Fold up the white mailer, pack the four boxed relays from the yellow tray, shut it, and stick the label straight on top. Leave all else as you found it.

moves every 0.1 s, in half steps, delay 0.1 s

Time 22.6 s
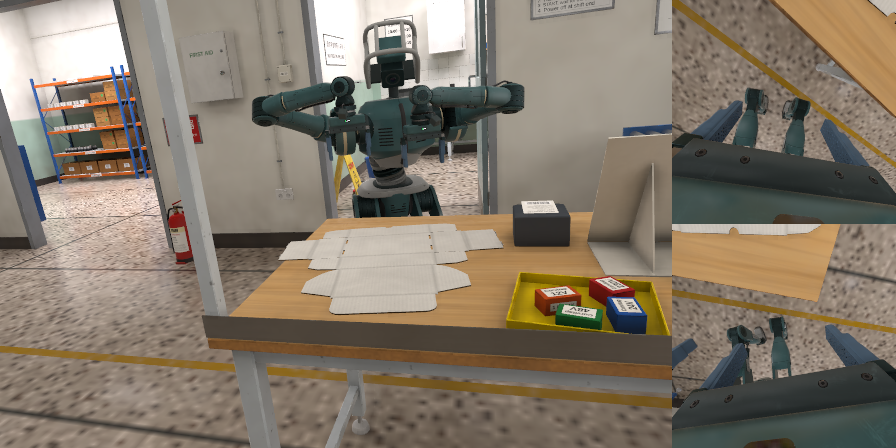C517 R505555622499600500401499489110e438513654 L565568627499600500401499489110e638524637

hold
R500496500 L500494500
R500482500e500482500 L500482500e500482500
R500466500e500464500 L500466500e500464500
R500452500e500454500 L500454500e500454500
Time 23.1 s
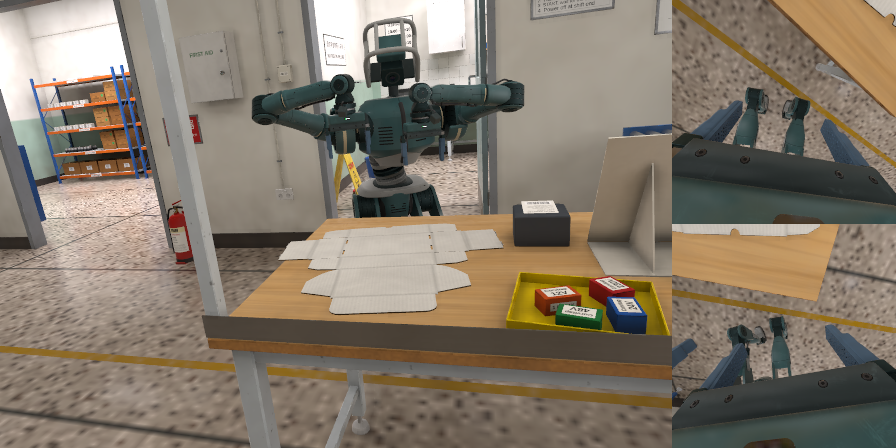C517 R505553622499600500401499489110e439512654 L565565627499600500401499489110e638523637

R500446500e502454500 L500446500e500452500
R500452500e502456500 L500450500e500456500
R500458500e500460500 L500458500e500458500
R500462500e500460500 L500462500e500460500
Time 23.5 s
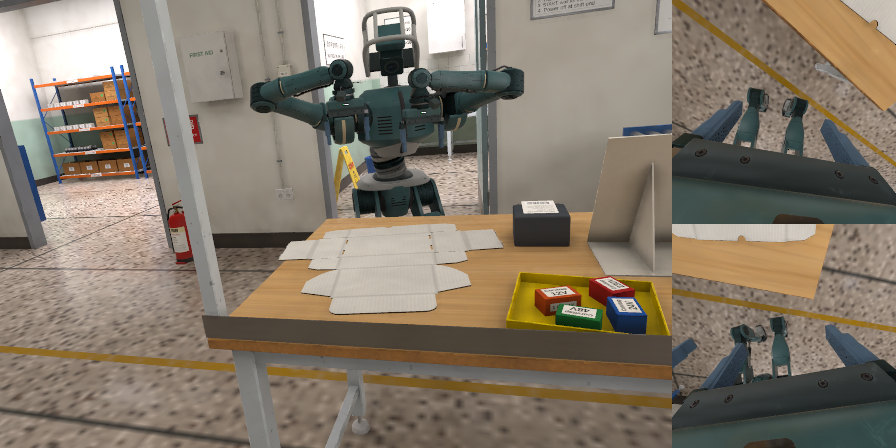C517 R505542622499600500401499489110e439502654 L565554627499600500401499489110e638513637

R500460500e500460500 L500460500e500460500
R500466500e498462500 L500468500e500464498
R500482500e498472500 L500482500e500476498
hold
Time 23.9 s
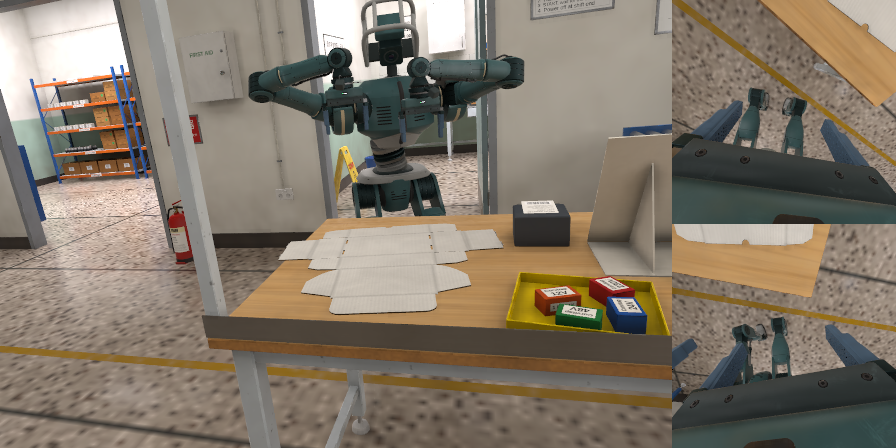C517 R505534622499600500401499489110e439494654 L565547627499600500401499489110e638505637

hold
L500500500
hold
hold
B505499496
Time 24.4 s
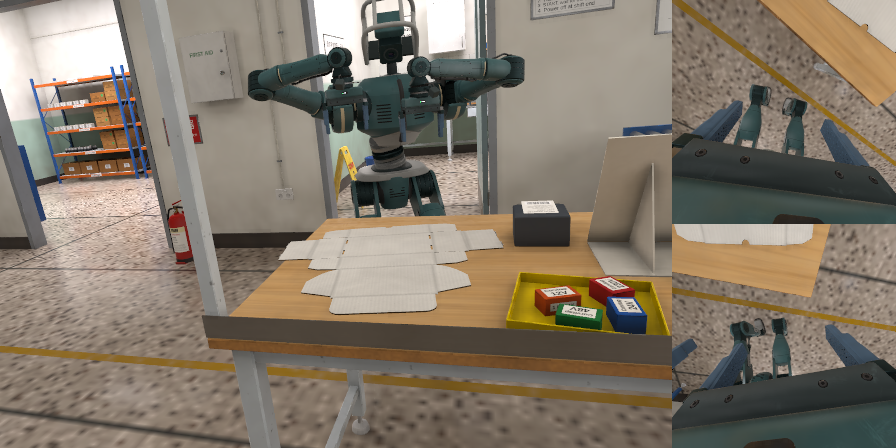C517 R505535622499600500401499489110e438492654 L565547627499600500401499489110e638504637

B516496487
B531492476
B544488467
B553486460
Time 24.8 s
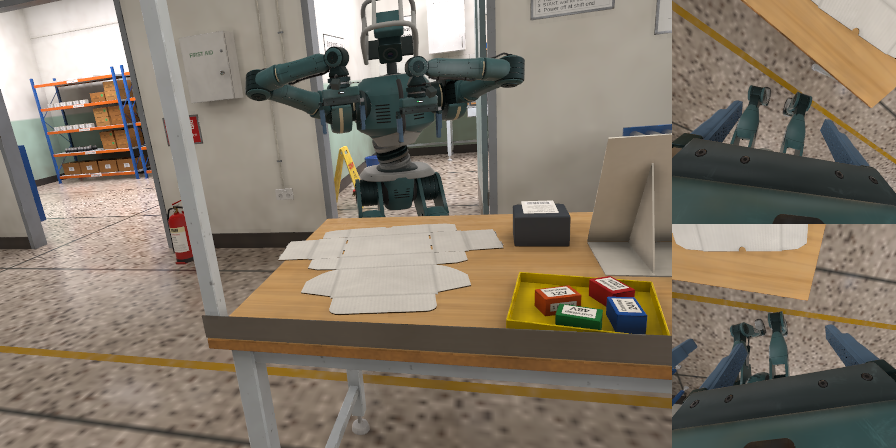C517 R501534618499600500400499493110e436492652 L561546620499600499400499492110e635503628

B558484456
B558484455
B553485458
B545488464
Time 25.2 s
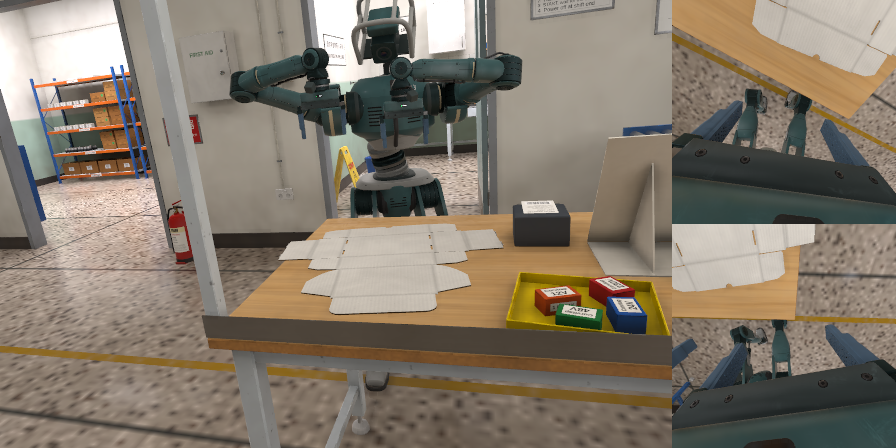C517 R487534603499600500400499504110e424492643 L547547599499600500400499503110e619503594

B534491473
B520495484
hold
hold
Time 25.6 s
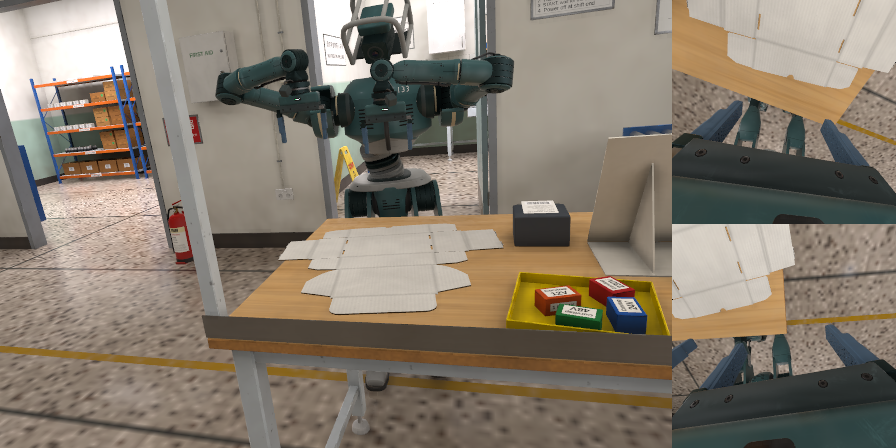C517 R472535591499600500401499514110e416492638 L531547580500600500401500513110e606503573

hold
hold
hold
hold
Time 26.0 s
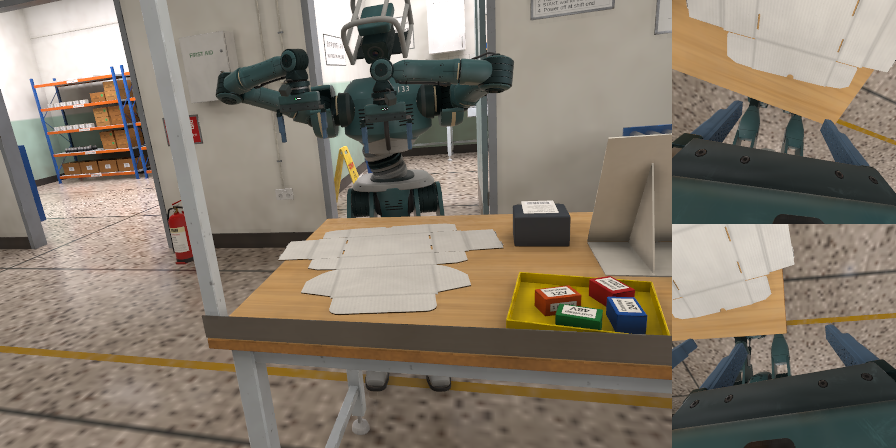C517 R473534591499600500401499514110e416492638 L532547581499600500401499513110e606503573

hold
R506524460500500498500 L512516460
R512546421 L524532421500500502500
R515558401500500498500 L531542402501500504500
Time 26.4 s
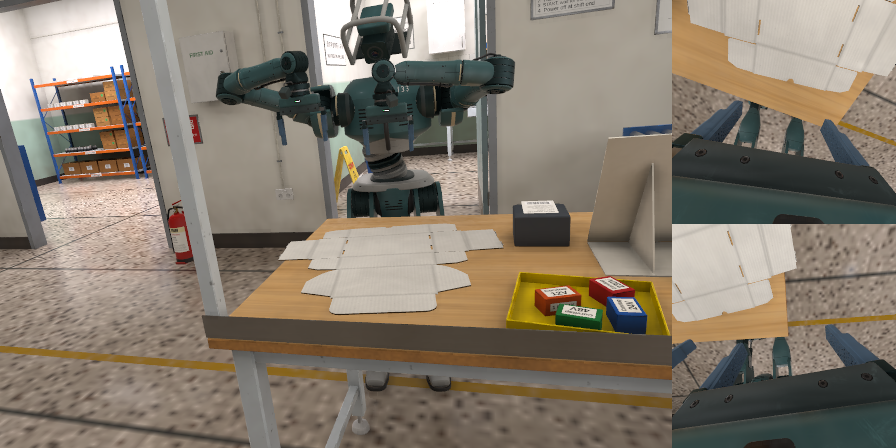C517 R473538586500600500401500514110e417492636 L533549576499600500401499513110e607504573

R517556402499500496500e533508435 L531540404
R515556405e535510438 L529538406500500502500
R515556403497500495497e537516438 L527540403499500504497
R515558401e541522437 L529540404499502504500
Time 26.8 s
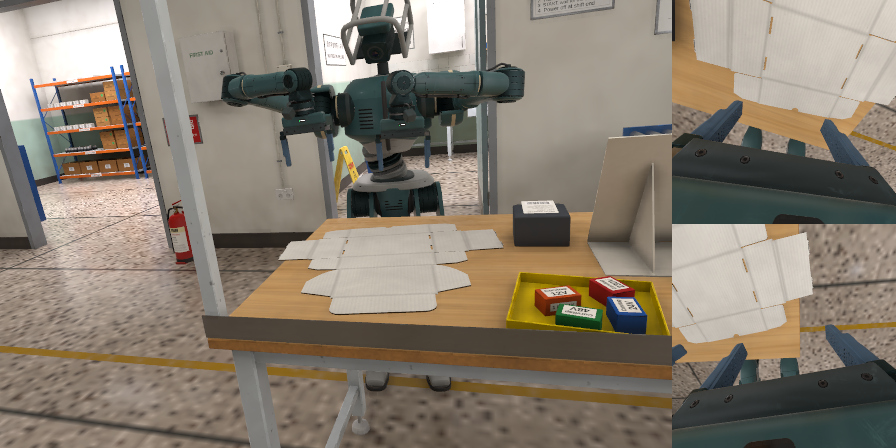C517 R477549566502600501401502514109e424494622 L540557555497600501401497513109e613511573

R515556403497500495500e545526438 L529538404499502504500
R515556403e551528439 L529538404
R515556403498502498500 L529540406500500502500
R517556403499502496500 L527540405500500502500
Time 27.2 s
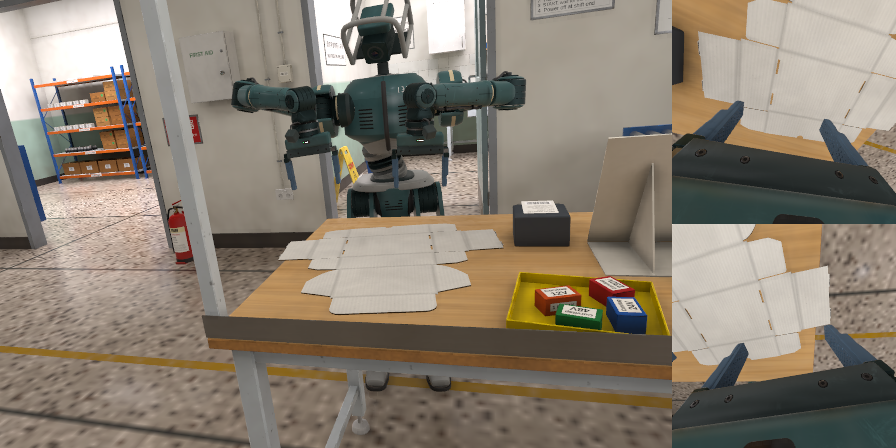C517 R480561545505600500401505514107e434500609 L547566535494600501401494514107e614516573

R517556403497500495497 L527538405499500504497
R515556405 L527536405499500504497
R514552409496500497500 L526534411
R510534441 L516522442498500502500
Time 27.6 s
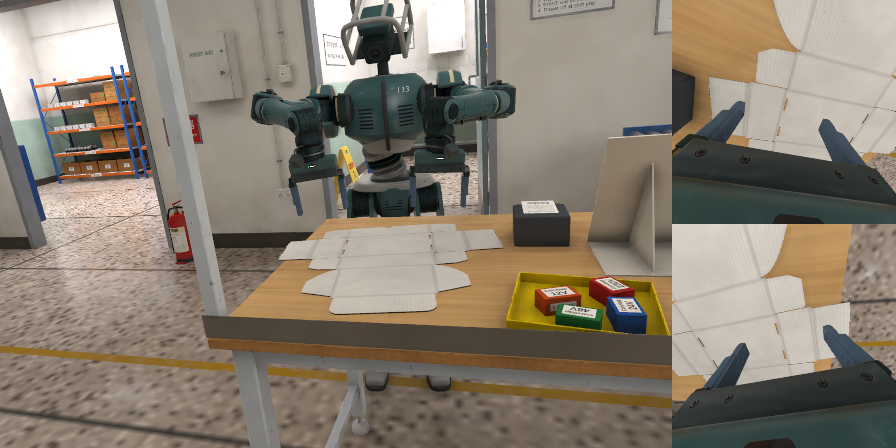C517 R483573525508600500401507514104e449509596 L553574515492600502401492514104e607521572

hold
R499498496
hold
R500500498500500500500 L498500498500500500500
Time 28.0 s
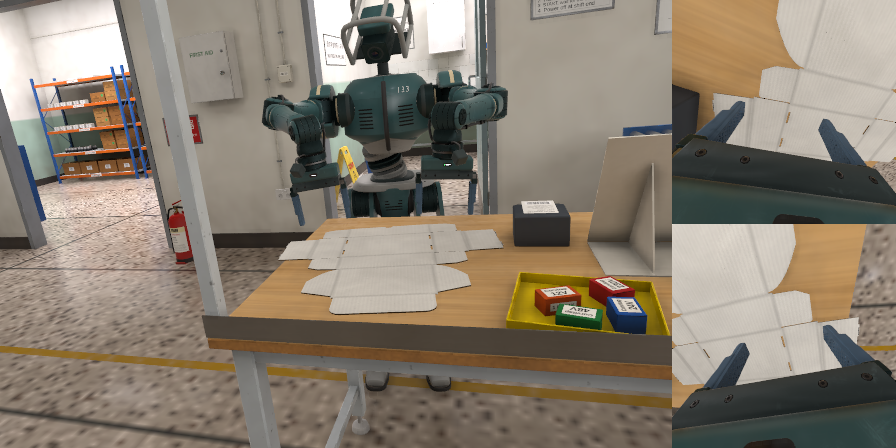C517 R484576520508600499401508514104e457514592 L554576510492600501401491514104e601522571

hold
hold
hold
hold
R495546503 L496542501
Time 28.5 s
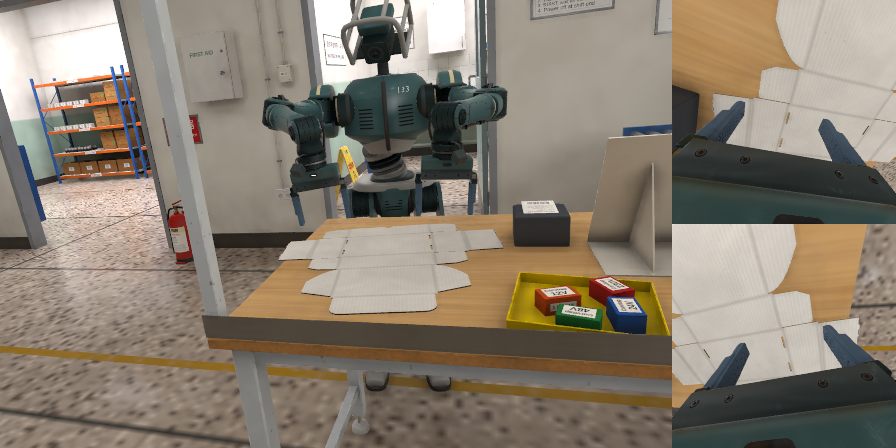C517 R484576520508600499401508514104e457514592 L554576510492600501401491514104e601522571

R491594506 L493586503
R489618506 L493608503
R489606504500498500500 L493596503500498500500
R493578505 L495568503
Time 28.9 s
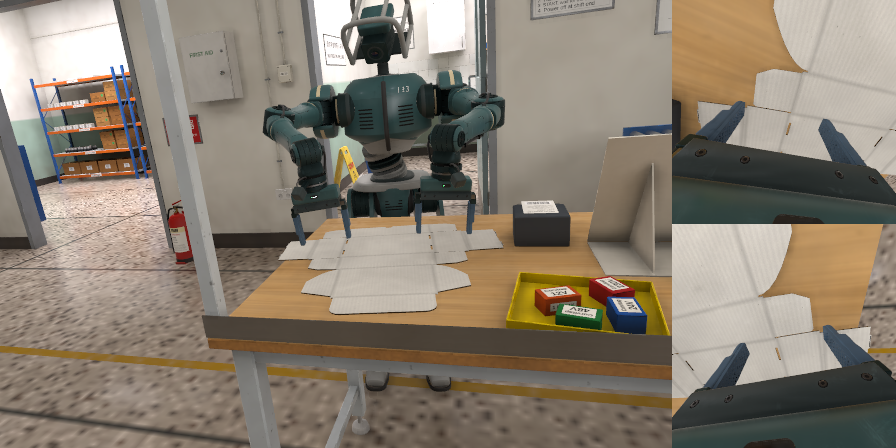C517 R482592521508600499401509514104e456522592 L553590510492600501401492514104e599529572

R498546502 L498542500
R500518500 L500518498
R500516500 L498508500
R500516500
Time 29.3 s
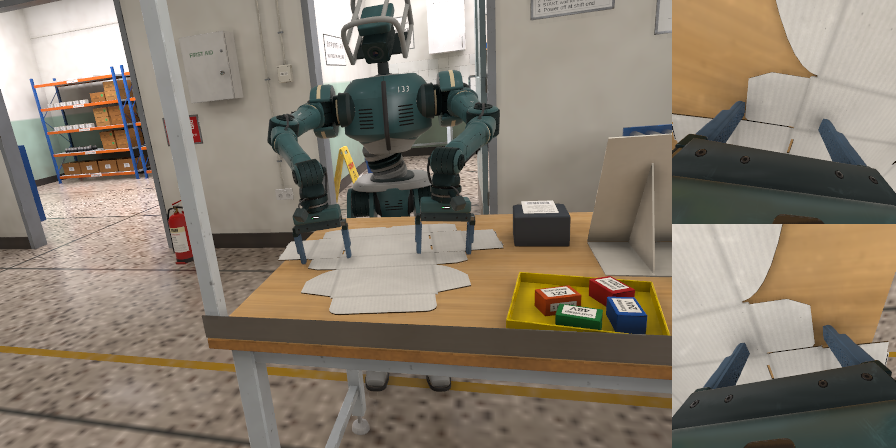C517 R482601521507600499401507513104e458527591 L553601510492600501401492513104e596534572

hold
L500502498
R500514500 L500506498
L498512498
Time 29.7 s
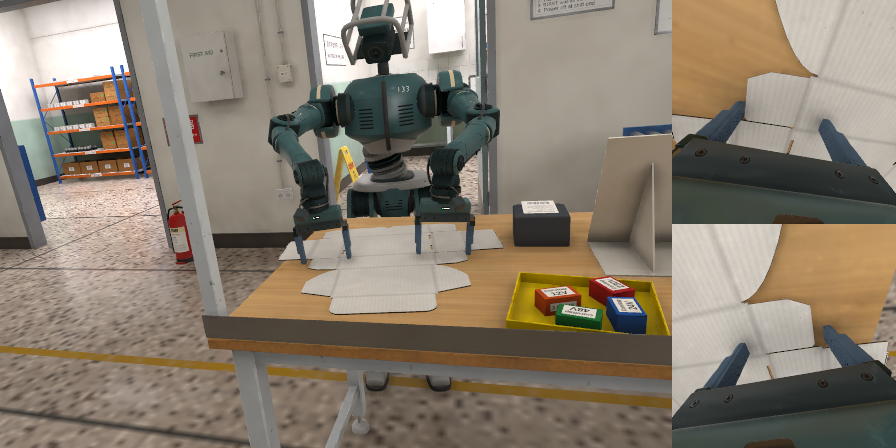C517 R482602521506600499401506513104e459527591 L553601510492600501401492513104e596534572

hold
hold
hold
R513510498 L487506502
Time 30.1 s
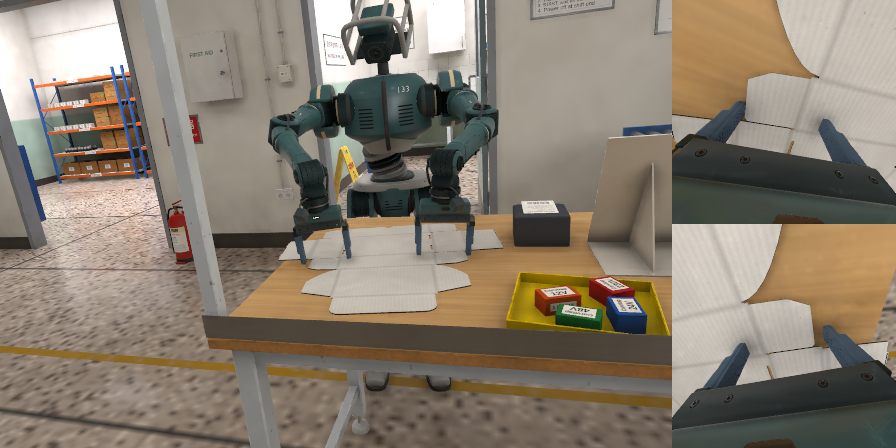C517 R482602521506600499401506513104e459527591 L553601510493600501401493513104e596534572

R521506496 L477504502
R523506496 L477502502
R519504498 L485500503
R516494499 L489492502
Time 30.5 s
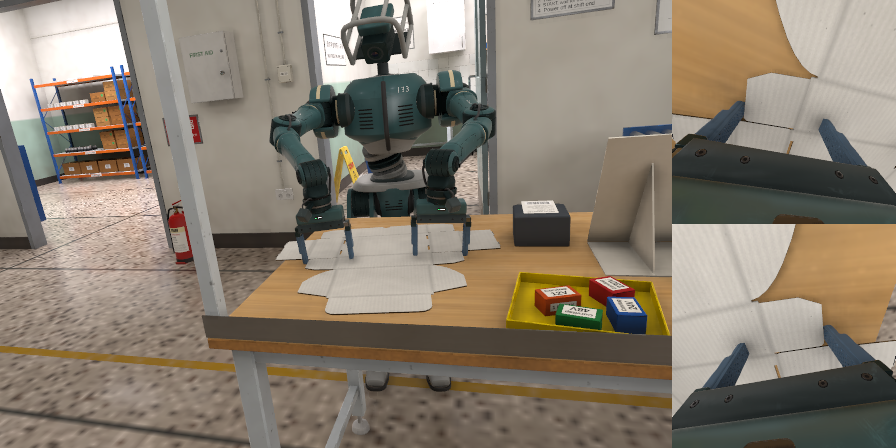C517 R483602521505600499401505513105e460528591 L551601510493600501401493513105e594534572

R516484499 L487482502
R516484499 L485484503
R515490499
hold
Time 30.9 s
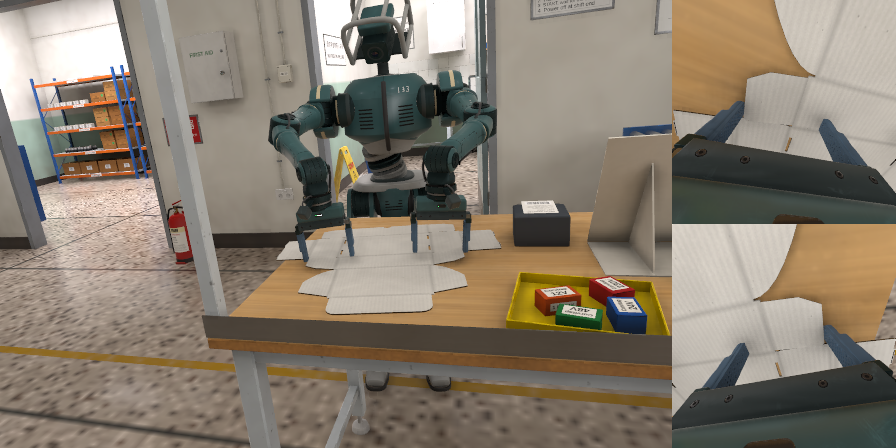C517 R483600521506600499401506514105e459526591 L551599510493600501401493513106e594533572

hold
R518480500498500481500 L483482503502502519500
R521462498496500469500 L479464504504502531500
R525452497495498464500e464486515 L475456505505500538500
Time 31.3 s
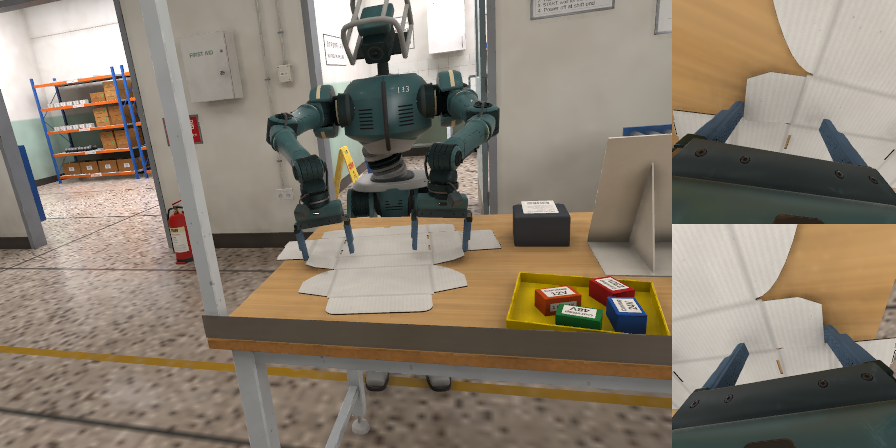C517 R484598521513599498402513514106e458526591 L551597510487599502402487513106e596533572

R529456496494498466490 L470458506505500536490
R535460497496498469500 L464462507504502529500
R544466496497498473480 L456468508503502525480
R552480494 L449484508
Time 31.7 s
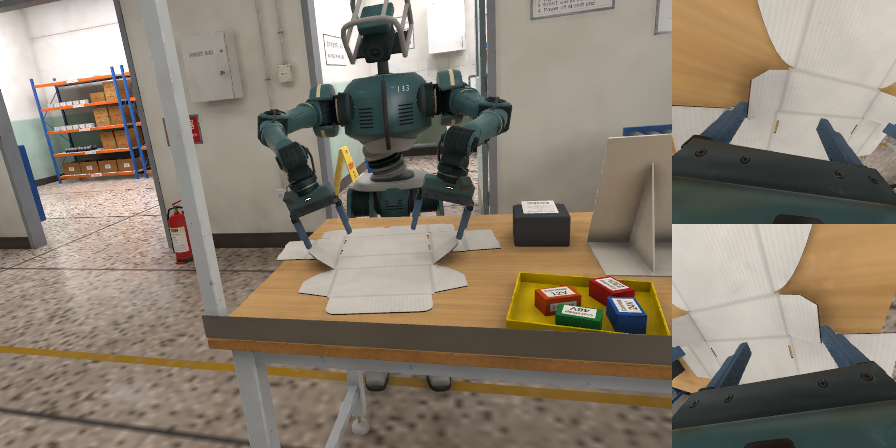C517 R485587520530595495406531514094e451523594 L548586511470595503405470512094e604531572

R558498493500496490479 L445500510504502511479
R558516495501498496500 L443518509504502503500
R556532495502498502480 L447532508501502496480
R550548496505498507500 L456546508502502492500
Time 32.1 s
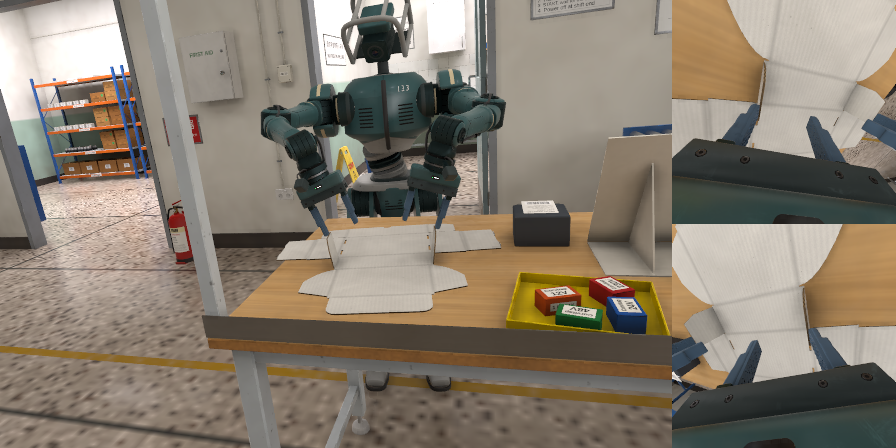C517 R494582519532595494406532513062e454521593 L539581512468595503406468513062e600529572

R539556498505498507485 L465554503502500492485
R522566500505500507500 L477564502502500492500
R521548496500500502487 L477552502498500498488
R516544499500500502500 L487546504
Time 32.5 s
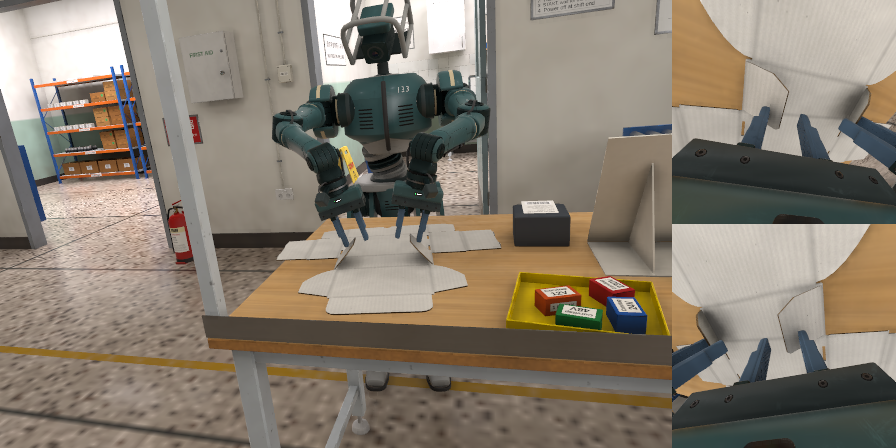C517 R501591518526596497404526513040e462524590 L533590513474596504404474513040e590531572

R510544500500500502506 L489544502498500500505
R509494498501500506500 L490496500500500492500
R510434502502500513509 L491436504498500487512
R503416527502500513500 L504420523496500489500
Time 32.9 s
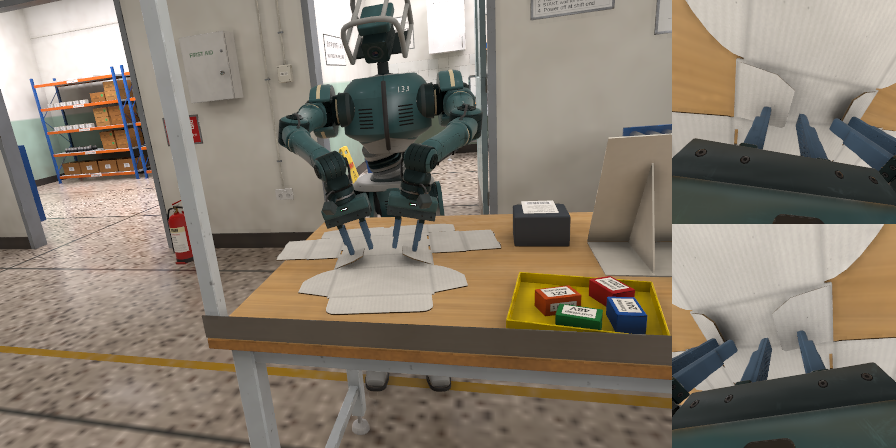C517 R504594518522597497403523513040e466527589 L530594513478597503403478513040e585533573

R493440556500500508495 L524442543498500491500
R501468567500500498500e423456528 L548466556
R528488567500500488491 L565484562503500496509
R564506547500500480500 L584502547
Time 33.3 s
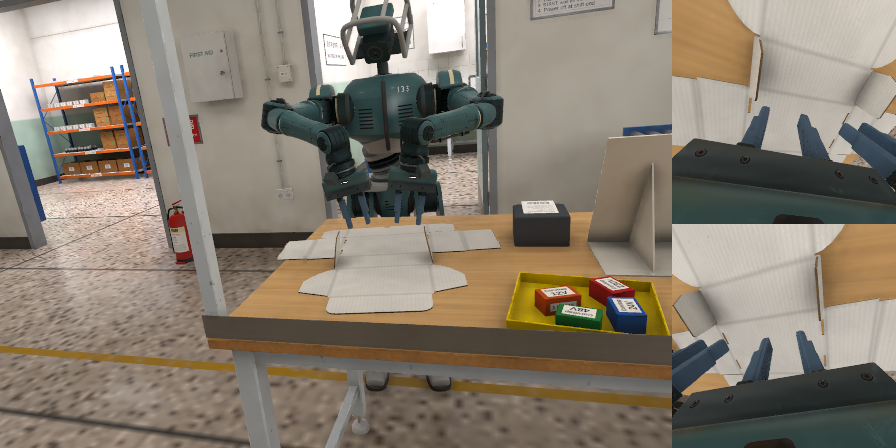C517 R505583529519598497403520513031e456516592 L536582523483599501402483514045e599527571

R591516524497500475491 L595514525501500496508
R604520512497500473500 L602522512501500496500
R606520509498500471492 L602524510501500496507
R606520509496500471500 L602524512501500494500
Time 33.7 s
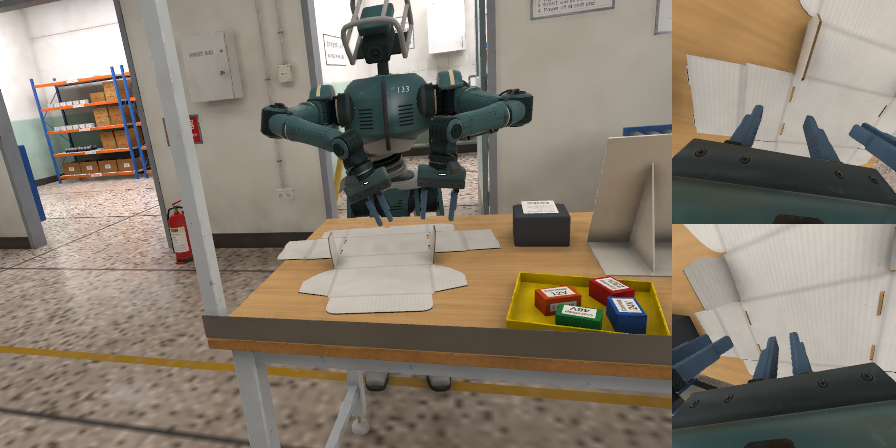C517 R524586535536593495408537512013e455519592 L556585528486599501402486513061e619527575

R606522509496500471491 L602522512501500494508
R606520511496500471500e534538492 L602522512501500494500
R600518510497500473500 L596520511499500496500
R564512505497500483500 L562514506
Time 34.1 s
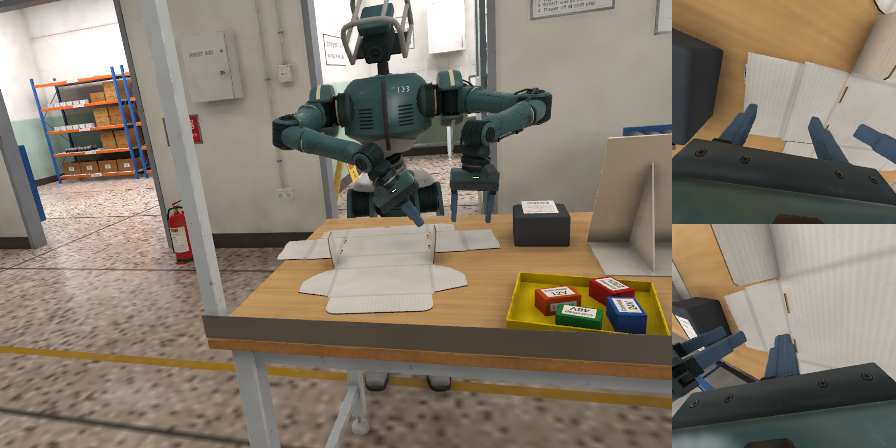C517 R547591537555583493418556511000e462528590 L578590531490599501401489513072e635528581

R524506501 L524506503500500498500
hold
hold
hold
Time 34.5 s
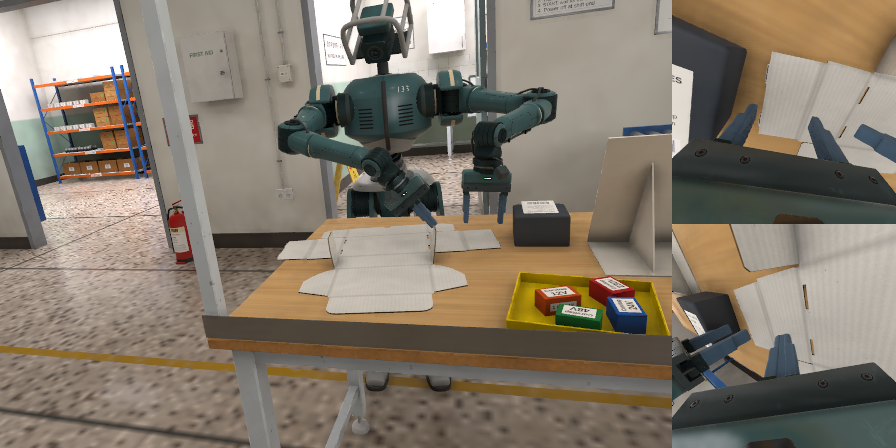C517 R553592537559580492421560510000e465531590 L583591531491600501401490514072e640529585

hold
R506532499 L494534501
R512564500500502500500 L489564502e485520493
R516568501 L493562503
R515548499 L498536502
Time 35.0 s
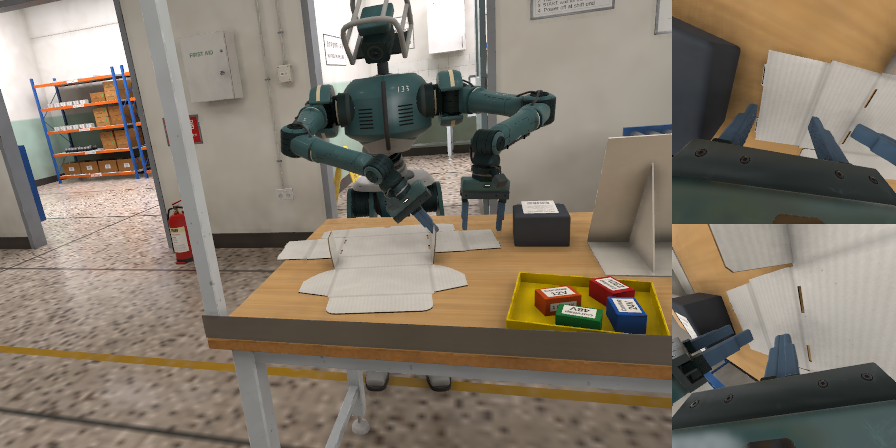C517 R554599537559580492420560511000e468535590 L582598532491600501401491514072e639531584

R508528500 L498516500
hold
hold
L485508503
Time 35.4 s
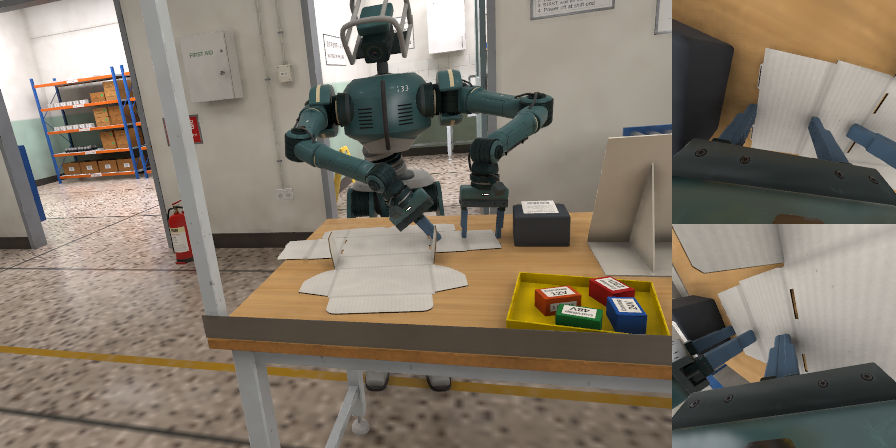C517 R555602537560580491421560511000e469538590 L582601532492600500401492513073e638532584

L475504505
L477504504
R508526502 L485502501
L490494500
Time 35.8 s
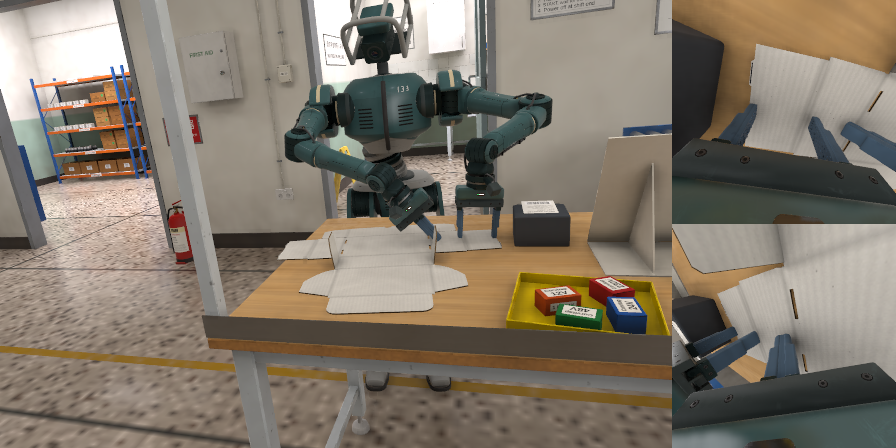C517 R555602537560580491421560511000e469538590 L579600532492600500401492513073e636532583

L492486498
R506526501 L496486497
hold
hold
